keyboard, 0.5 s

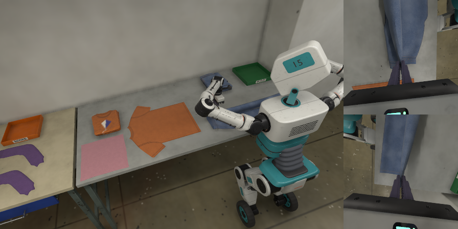R 858 995 1309, 0 100 0, -30 0 95, 6. L 234 1035 1144, 0 100 -1, 30 -1 -95, 6. Base. Camera 1936, -5 67 74, 100 8 0

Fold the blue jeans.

R> d9 f22 s30 x1 L> d6 f13 s19 x1
